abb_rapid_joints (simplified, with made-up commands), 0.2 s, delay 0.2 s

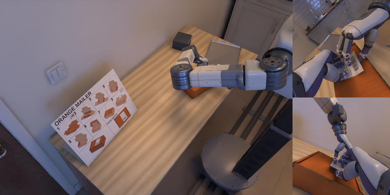R joints -22 7 -48 113 97 52 -92, 380 -9 106, 66 9 -75, 75 -21 63, 24, tips 16 26 124, 21 65 125, 4 64 125, -12 65 121, -28 67 109. L joints 70 25 -101 90 103 -44 -51, 433 -25 90, -6 0 -100, 23 97 -2, 23, tips 16 -28 125, 21 -66 126, 4 -65 125, -13 -67 121, -28 -68 109. Torso joints 845. Base. Camera 52 971 1103, 40 -48 -78, -77 -64 0
T_ROB_R: MoveAbsJ [-21.8,7.4,-47.8,113.2,97.3,52.1,-92.0], v10, fine, tool0;
T_ROB_R: g_MoveTo 23.8;
T_ROB_R: Set_thumb [15.7,25.7,124.4];
T_ROB_R: Set_index [21.4,64.7,125.4];
T_ROB_R: Set_middle [4.3,64.2,124.8];
T_ROB_R: Set_ring [-12.2,65.2,121.1];
T_ROB_R: Set_little [-27.8,67.1,108.8];
T_ROB_L: MoveAbsJ [69.5,24.6,-101.0,89.6,103.4,-44.5,-50.6], v10, fine, tool0;
T_ROB_L: g_MoveTo 22.8;
T_ROB_L: Set_thumb [16.1,-27.7,124.5];
T_ROB_L: Set_index [20.9,-66.0,125.5];
T_ROB_L: Set_middle [3.9,-65.1,124.7];
T_ROB_L: Set_ring [-12.9,-66.8,121.2];
T_ROB_L: Set_little [-27.8,-68.4,109.3];
Set_torso [845.1];
Set_base [0.0,0.0,0.0];

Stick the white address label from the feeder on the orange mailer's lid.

T_ROB_R: MoveAbsJ [-20.3,9.5,-52.6,118.2,107.6,60.0,-99.1], v100, fine, tool0;
T_ROB_R: g_MoveTo 21.4;
T_ROB_R: Set_thumb [13.7,27.7,124.4];
T_ROB_R: Set_index [21.4,64.8,125.4];
T_ROB_R: Set_middle [4.4,64.0,125.2];
T_ROB_R: Set_ring [-12.1,65.3,121.1];
T_ROB_R: Set_little [-27.9,67.2,108.8];
T_ROB_L: MoveAbsJ [68.5,24.2,-101.0,88.1,104.0,-44.6,-52.2], v30, fine, tool0;
T_ROB_L: Set_thumb [11.1,-29.7,124.5];
T_ROB_L: Set_index [20.8,-65.5,125.6];
T_ROB_L: Set_middle [3.8,-68.7,126.6];
T_ROB_L: Set_ring [-12.9,-66.8,121.3];
T_ROB_L: Set_little [-27.7,-68.3,109.3];
Set_base [0.0,0.1,0.0];
